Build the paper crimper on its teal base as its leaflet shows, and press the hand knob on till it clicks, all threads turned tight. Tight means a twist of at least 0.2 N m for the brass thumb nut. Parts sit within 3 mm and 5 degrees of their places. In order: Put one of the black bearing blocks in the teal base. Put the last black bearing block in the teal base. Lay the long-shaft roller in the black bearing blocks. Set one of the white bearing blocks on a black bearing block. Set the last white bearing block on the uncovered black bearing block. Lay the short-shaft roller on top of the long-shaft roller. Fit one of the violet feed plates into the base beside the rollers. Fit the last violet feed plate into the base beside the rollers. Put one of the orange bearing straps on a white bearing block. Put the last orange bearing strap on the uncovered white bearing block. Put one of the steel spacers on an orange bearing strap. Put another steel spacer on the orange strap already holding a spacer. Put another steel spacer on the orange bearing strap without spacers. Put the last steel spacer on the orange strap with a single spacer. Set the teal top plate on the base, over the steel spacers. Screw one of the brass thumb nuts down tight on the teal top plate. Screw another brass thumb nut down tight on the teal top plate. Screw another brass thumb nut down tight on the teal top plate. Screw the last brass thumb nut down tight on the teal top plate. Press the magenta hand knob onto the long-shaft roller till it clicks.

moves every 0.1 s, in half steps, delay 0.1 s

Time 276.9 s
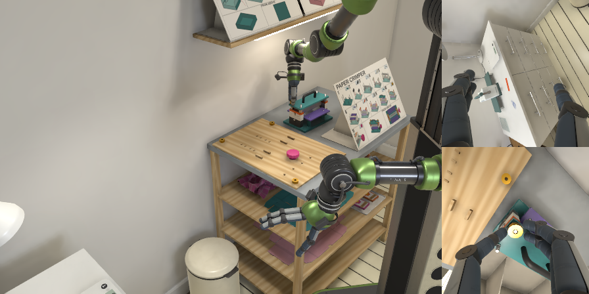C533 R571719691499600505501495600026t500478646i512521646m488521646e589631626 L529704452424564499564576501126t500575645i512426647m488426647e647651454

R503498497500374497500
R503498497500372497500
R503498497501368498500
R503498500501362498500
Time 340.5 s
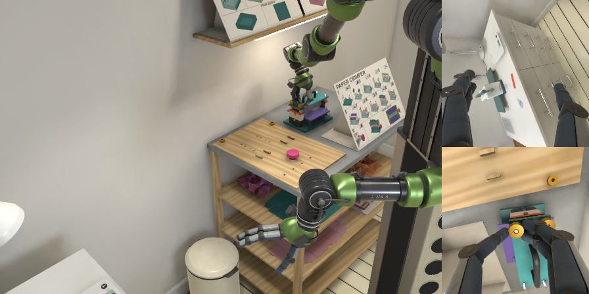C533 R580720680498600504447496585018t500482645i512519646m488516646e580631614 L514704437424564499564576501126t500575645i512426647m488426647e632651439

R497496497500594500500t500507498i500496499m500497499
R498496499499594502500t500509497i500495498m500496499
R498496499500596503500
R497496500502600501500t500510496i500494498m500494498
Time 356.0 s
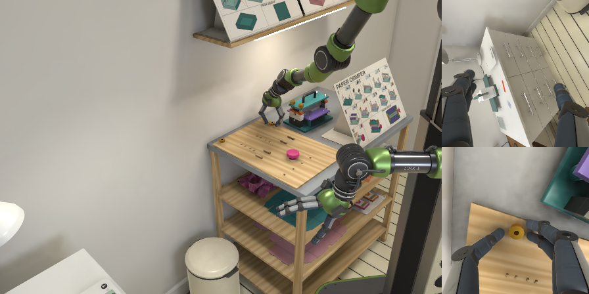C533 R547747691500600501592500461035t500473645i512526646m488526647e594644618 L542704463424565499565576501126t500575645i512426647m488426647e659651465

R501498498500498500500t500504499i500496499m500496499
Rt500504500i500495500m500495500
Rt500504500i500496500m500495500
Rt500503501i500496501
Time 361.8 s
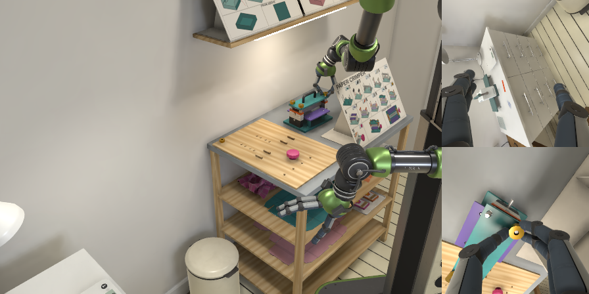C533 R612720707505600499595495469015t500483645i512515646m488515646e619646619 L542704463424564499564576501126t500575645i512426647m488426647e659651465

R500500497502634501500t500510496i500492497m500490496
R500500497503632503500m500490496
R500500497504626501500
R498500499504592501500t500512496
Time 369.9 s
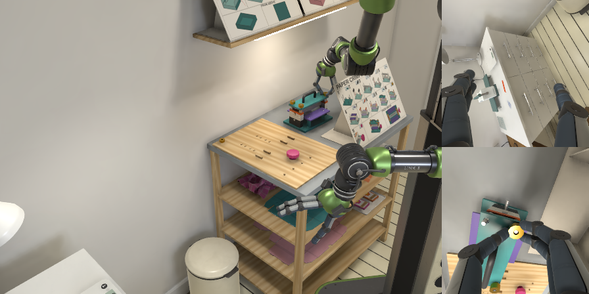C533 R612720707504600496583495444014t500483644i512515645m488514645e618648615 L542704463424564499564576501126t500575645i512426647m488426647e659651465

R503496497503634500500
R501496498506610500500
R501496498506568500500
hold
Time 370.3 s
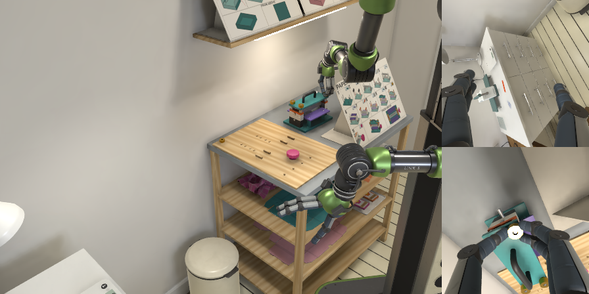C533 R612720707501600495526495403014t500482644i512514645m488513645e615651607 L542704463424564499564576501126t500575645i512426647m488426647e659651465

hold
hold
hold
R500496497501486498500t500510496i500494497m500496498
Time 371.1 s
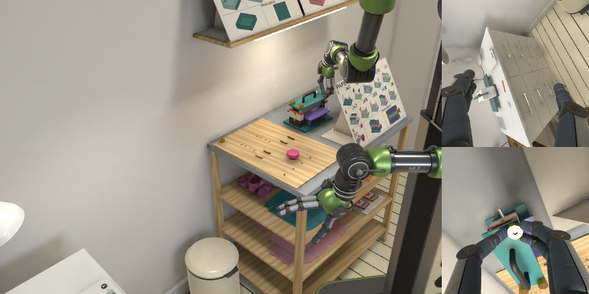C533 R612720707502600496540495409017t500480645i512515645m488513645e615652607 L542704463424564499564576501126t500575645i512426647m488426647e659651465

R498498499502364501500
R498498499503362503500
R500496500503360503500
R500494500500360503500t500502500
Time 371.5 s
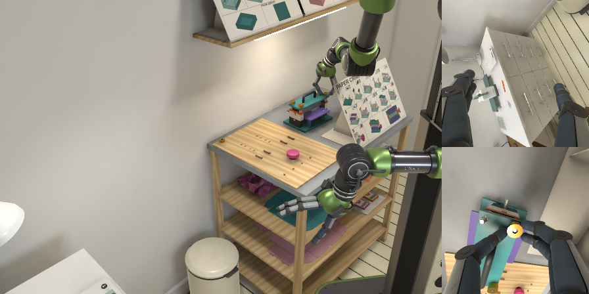C533 R612720706505600498593495463022t500478645i512518645m488516645e618648614 L542704463424564499564576501126t500575645i512426647m488426647e659651465

R498494499499360502500
R500496497499360502500
R500496497499360502500
R501496496497364500500i500497499
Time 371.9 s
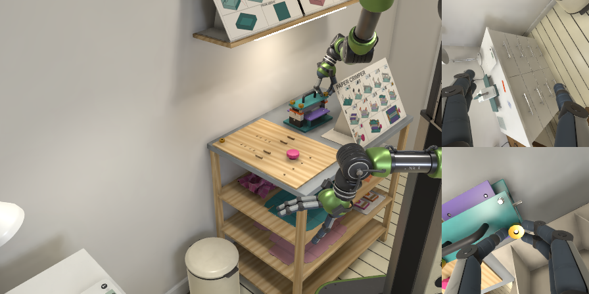C533 R612720706504600503591495541020t500480645i512518646m488516645e619641627 L542704463424564499564576501126t500575645i512426647m488426647e659651465

R501494496498368499500
R501494496498374499500i500497499
R501496496498378499500m500499500
R501496496498380499500i500496499
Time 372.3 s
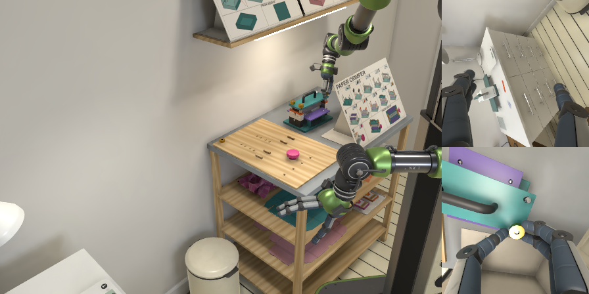C533 R612720706501600505546495589020t500480645i512518646m488517645e617632638 L542704463424564499564576501126t500575645i512426647m488426647e659651465

R501496496500382497500
R503498497500382497500i500496499
R503498497500380497500
R503498497500376497500
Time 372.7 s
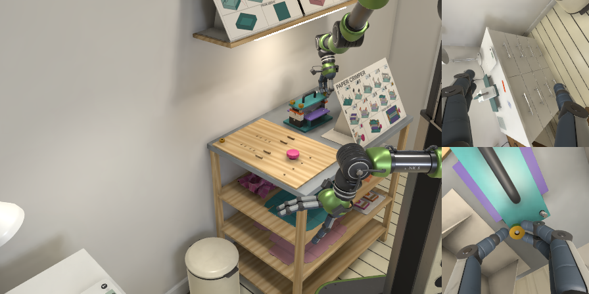C533 R612720706498600505479495598020t500480645i512517645m488517645e613630641 L542704463424564499564576501126t500575645i512426647m488426647e659651465

R503498497501370496500m500498499
R501498498503366497500i500497499
R503498500503362497500m500497499
R503498500503360497500i500499500
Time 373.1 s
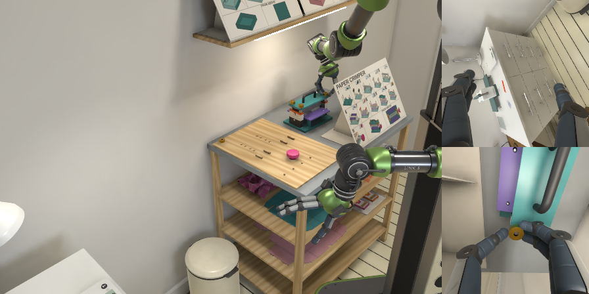C533 R612720706495600502414494551019t500480645i512515645m488517645e609636633 L542704463424564499564576501126t500575645i512426647m488426647e659651465

R503498500503358497500i500502501
R503498500503358497500
R503498500503358497500
R502498501504358498500t500501499i500501500
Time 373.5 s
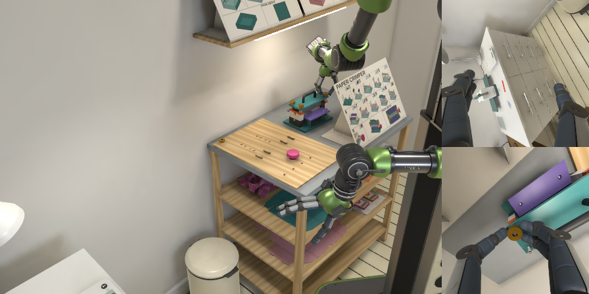C533 R612720706495600497404494473019t500479645i512516645m488516645e609645621 L542704463424564499564576501126t500575645i512426647m488426647e659651465

R502496501506360500500
R500496503506364500500m500499500
R499496504506370500500m500500501
R499496504506400500500t500503499m500501500
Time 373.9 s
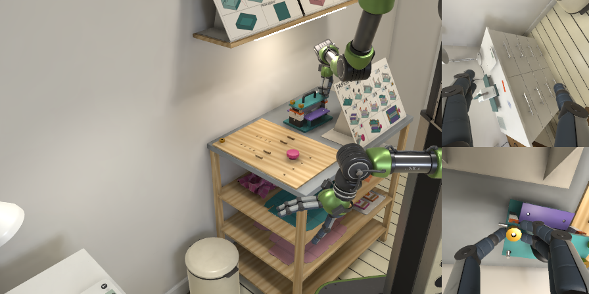C533 R612720706498600494453494412021t500478645i512516645m488515644e612650609 L542704463424564499564576501126t500575645i512426647m488426647e659651465

R499496504506440500500t500504499m500501500
hold
hold
hold
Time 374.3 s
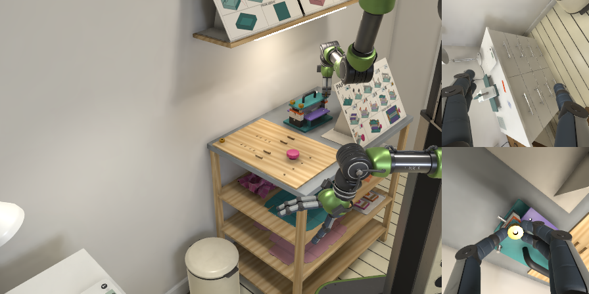C533 R612720707500600496486496401020t500480644i512517645m488516645e613652606 L542704463424564499564576501126t500575645i512426647m488426647e659651465

Rt500503500
R503498497502506501500t500498501i500503501m500499502
R503498497500520500500t500502500i500499500m500500501
R503498497500542500500t500508497i500494499m500495499
R503498497500576500500t500515494i500489496m500491496
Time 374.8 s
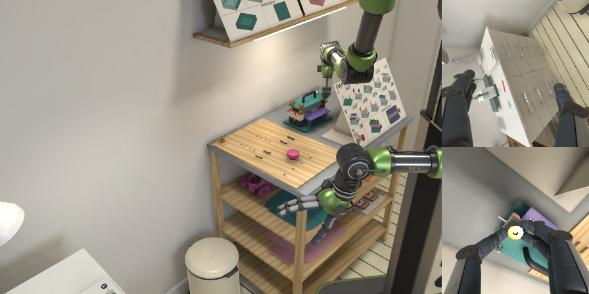C533 R612720707499600496483496402021t500479645i512518646m488516646e613652606 L542704463424564499564576501126t500575645i512426647m488426647e659651465

R503498497500606500500i500491497
R504498495500626500500t500514495i500492498m500490497
R504496495501636498500m500491497
R504496495501638498500
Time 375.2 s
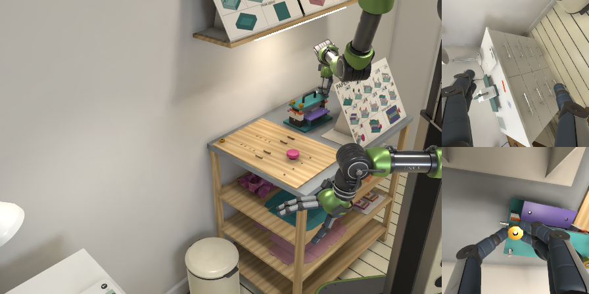C533 R612720707497600496444495418016t500481644i512514645m488515645e611650610 L542704463424564499564576501126t500575645i512426647m488426647e659651465

R502496494500640497500
R502496494498638499500i500493497
R502496494498638499500
R502496494498638499500
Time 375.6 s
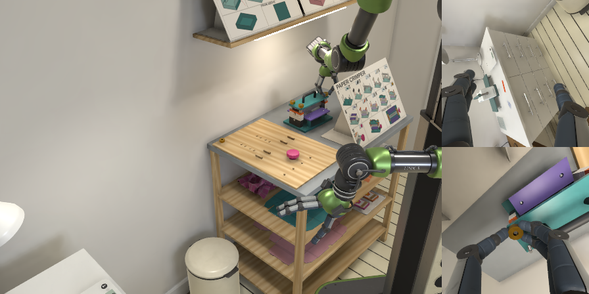C533 R612720707495600500402495483015t500482644i512514645m488515646e609644621 L542704463424564499564576501126t500575645i512426647m488426647e659651465

R501496493498636499500
R501496493498630499500
R501496493497620500500
R501496493497610500500t500511496i500491497m500489496
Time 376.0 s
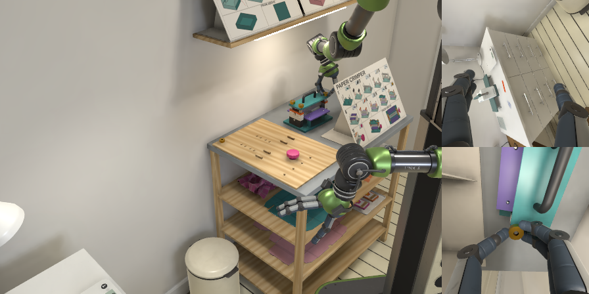C533 R612720707496600504419495558015t500483644i512514645m488516646e609636634 L542704463424564499564576501126t500575645i512426647m488426647e659651465

R500496494499604502500
R500496494500598500500
R500496494499594502500
R500496494499592502500
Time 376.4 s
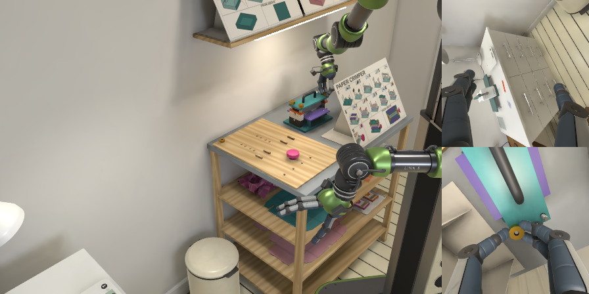C533 R612720706499600505470495595015t500483644i512515645m488516646e612630641 L542704463424564499564576501126t500575645i512426647m488426647e659651465

R500496494499594502500
R498496496502598501500
R498496496502606501500
R500498497502616501500
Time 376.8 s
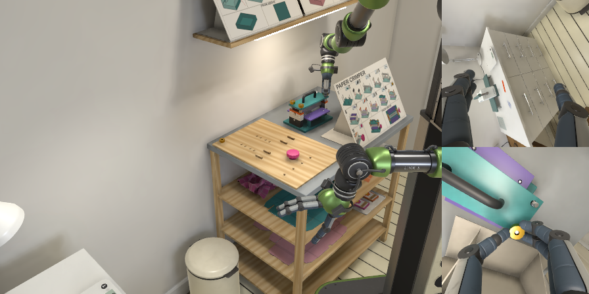C533 R612720706501600504523496597015t500484644i512515646m488516646e616630640 L542704463424564499564576501126t500575645i512426647m488426647e659651465

R500498497502624501500
R500498497502630501500i500489496m500488496
R500498497502636501500
R500498497502638501500
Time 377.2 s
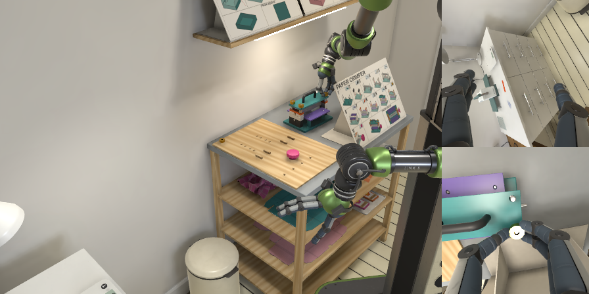C533 R612720707505600502584495554015t500484644i512515646m488516646e619637632 L542704463424564499564576501126t500575645i512426647m488426647e659651465

R501498498503638503500
R501498498503638503500
R501498498503638503500
R503498497503640500500
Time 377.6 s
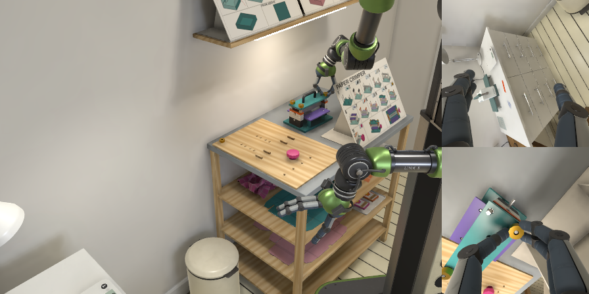C533 R612720707505600498598495479014t500483644i512514645m488514646e619646619 L542704463424564499564576501126t500575645i512426647m488426647e659651465

R503498497503638500500
R503498497504636498500
R501498498506624500500i500492497m500492497
R500498500506586500500
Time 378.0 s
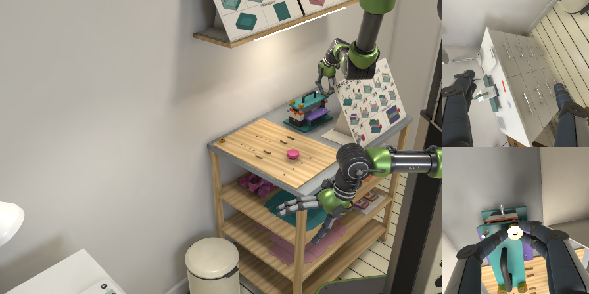C533 R612720707502600494553494415014t500481644i512513645m488513645e616651609 L542704463424564499564576501126t500575645i512426647m488426647e659651465

hold
R501496498504516498500
hold
hold
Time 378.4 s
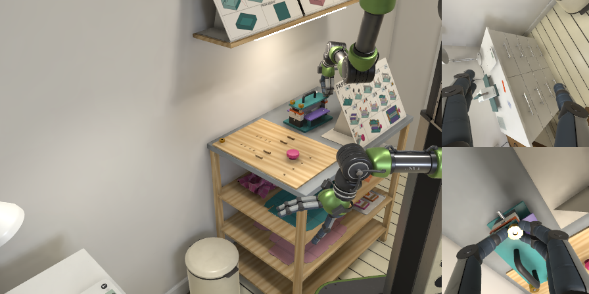C533 R612720707500600496518496402014t500481644i512513645m488513645e615652606 L542704463424564499564576501126t500575645i512426647m488426647e659651465

R500496500501498498500i500493497m500493497
R500496500501484498500t500506499i500496499m500496499
R500494497501464498500t500499500i500499500m500500501
R500496497501430498500t500498500i500501500m500501500
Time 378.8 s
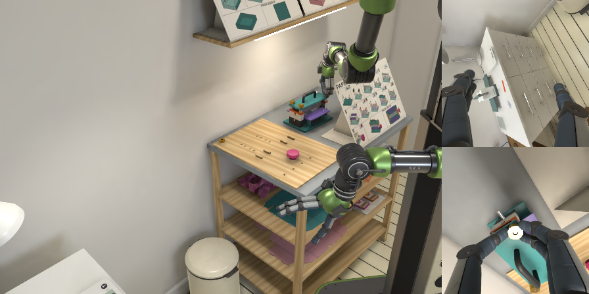C533 R612720707500600496520496402015t500481644i512513645m488514646e615652606 L542704463424564499564576501126t500575645i512426647m488426647e659651465

R500496497501400498500t500498500i500502500m500502500
R498496499503376500500
R498496499502366501500
R500496500502362501500
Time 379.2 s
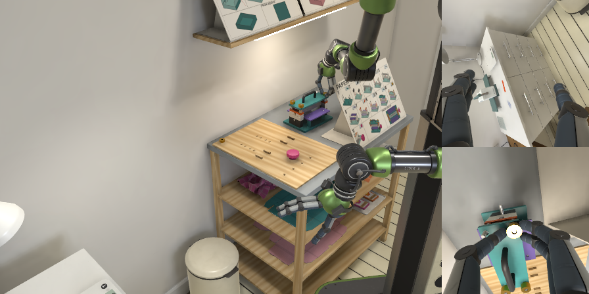C533 R612720706503600496556495417020t500478645i512515646m488515646e617650610 L542704463424564499564576501126t500575645i512426647m488426647e659651465

R500496500502360501500
R500496500502360501500t500502500i500498499
R501496498500360503500
R500494497499360502500t500502499i500498498
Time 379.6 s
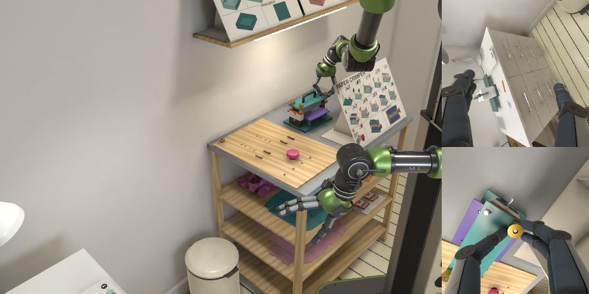C533 R612720706505600500600495492021t500479645i512517646m488516646e619645621 L542704463424564499564576501126t500575645i512426647m488426647e659651465

R500494497497360500500
R500496497497362500500i500497499
R501496496497368500500i500497499
R501496496498374499500m500500499
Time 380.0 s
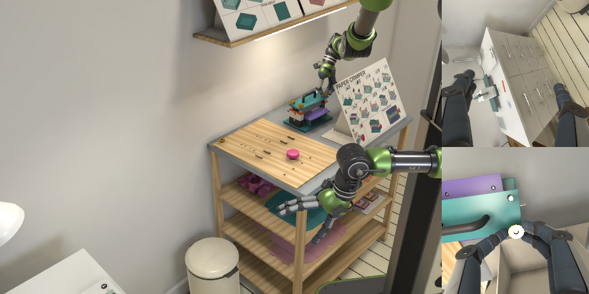C533 R612720706503600504575495566019t500480644i512518645m488516646e618636634 L542704463424564499564576501126t500575645i512426647m488426647e659651465

R502496494498378499500i500496499
R501496496500382497500i500496499
R501496496500384497500
R503496497500384497500i500495499
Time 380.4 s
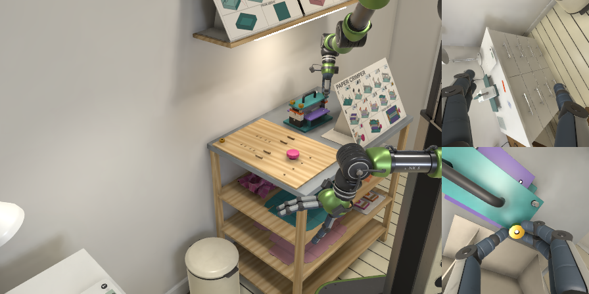C533 R612720706500600505513495599020t500481644i512517645m488517646e615629641 L542704463424564499564576501126t500575645i512426647m488426647e659651465

R503496497500382497500
R504498498500376497500
R504498498500370497500
R504498498503366497500i500496499m500498500
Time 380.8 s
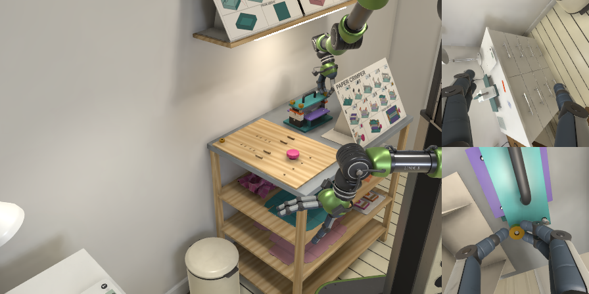C533 R612720706496600504448495585019t500481644i512516645m488518646e611632638 L542704463424564499564576501126t500575645i512426647m488426647e659651465

R504498498503362497500
R504498498503360497500
R503498500503358497500i500498499m500498499
R504496501503358497500m500497499
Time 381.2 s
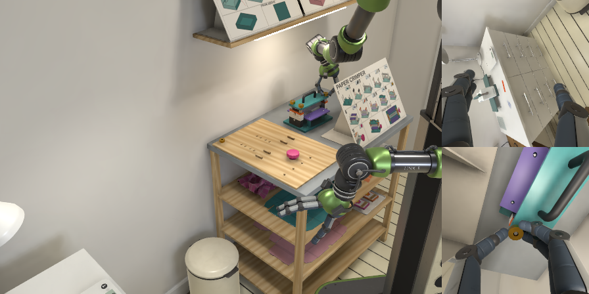C533 R612720706494600500403494524018t500480644i512514645m488517646e608641627 L542704463424565499564576501126t500575645i512426647m488426647e659651465

R503496503504358498500i500500499
R502496504504358498500t500501500i500501500
R500498503504360498500i500502501
R502498501504364498500t500502500i500502501
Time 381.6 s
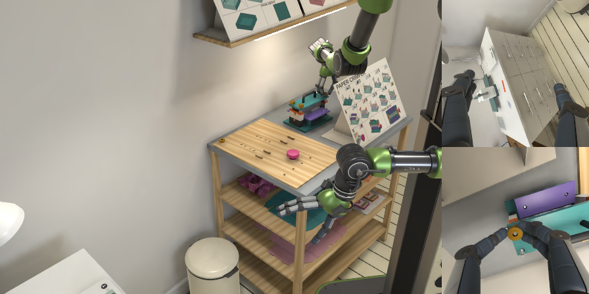C533 R612720706495600496417494445018t500479644i512513644m488516645e610648614 L542704463424564499564576501126t500575645i512426647m488426647e659651465

R502500501506370500500t500503500i500502501
R502498501506400500500
R502498501504442501500
R500498500503476500500m500499500
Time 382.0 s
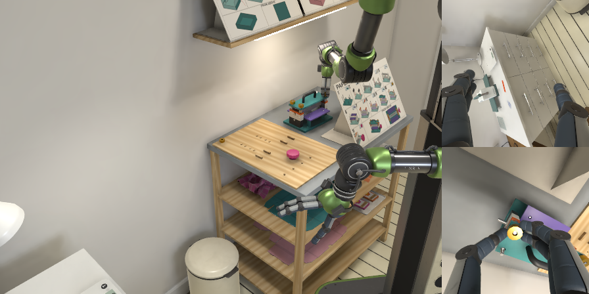C533 R612720707499600495475495403019t500480645i512515645m488516645e613652607 L542704463424564499564576501126t500575645i512426647m488426647e659651465

Rt500503499m500499500
Rm500499500
hold
hold
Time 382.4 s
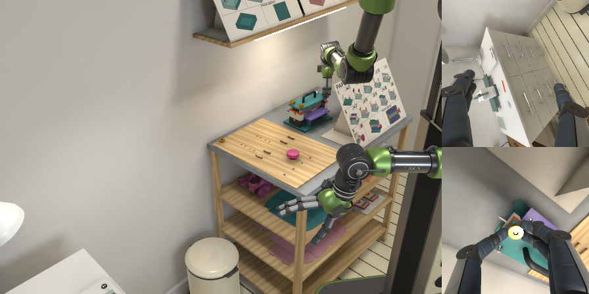C533 R612720707500600497485497401019t500480644i512516646m488517646e613652606 L542704463424564499564576501126t500575645i512426647m488426647e659651465

hold
R501500496m500499499
Ri500499499
hold
Rt500503499
Ri500499500
Rm500499500
hold
R501498496500504500500t500499500i500502501m500502501
R500498497500518500500t500504499i500498500m500498500
R500498497500540500500t500511497i500494498m500493498
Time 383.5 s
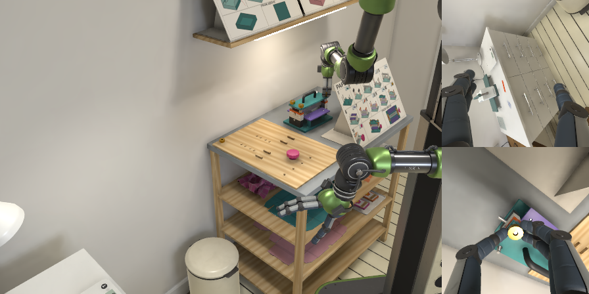C533 R612720707500600497484497401020t500480644i512517646m488517646e614652606 L542704463424564499564576501126t500575645i512426647m488426647e659651465

R500498497499576502500t500515495i500490497m500490497
R501498496499606502500
R502498494500628500500t500514495m500491497
R504498495501636498500
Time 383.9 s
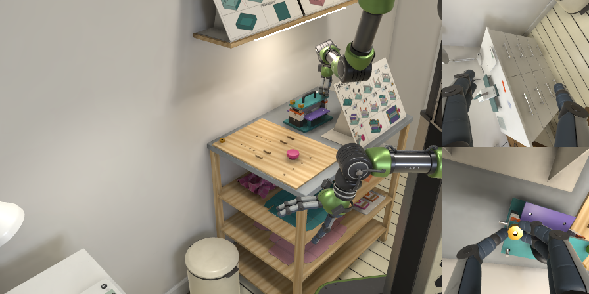C533 R612720707497600496444495418015t500481644i512513645m488515645e612651608 L542704463424564499564576501126t500575645i512426647m488426647e659651465

R502498494500638497500
R502498494500638497500t500514495m500491497
R502498494498640499500
R502498494498640499500
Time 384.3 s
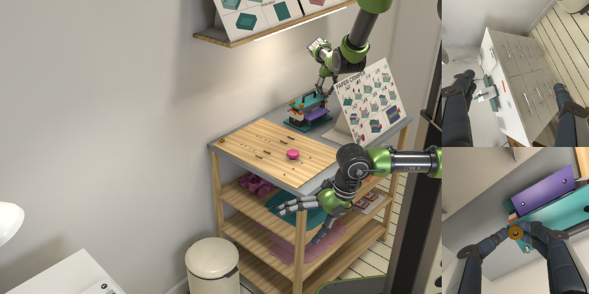C533 R612720707495600500402495482015t500482644i512513645m488515646e609646618 L542704463424564499564576501126t500575645i512426647m488426647e659651465

R501498493498638499500
R501496493498636499500
R501496493497630500500
R499496492497622500500
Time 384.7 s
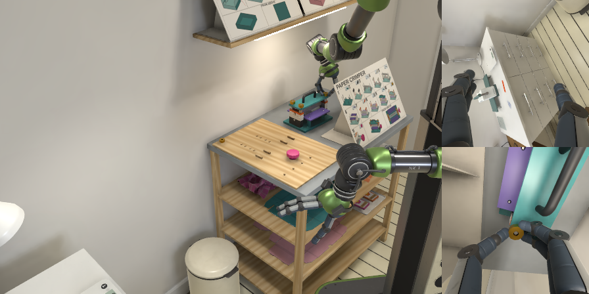C533 R612720707496600504419495558015t500483644i512514645m488515646e608638631 L542704463424564499564576501126t500575645i512426647m488426647e659651465

R499496492497612500500
R498496493497604500500i500491497m500488496
R500496494499596502500
R500496494499594502500
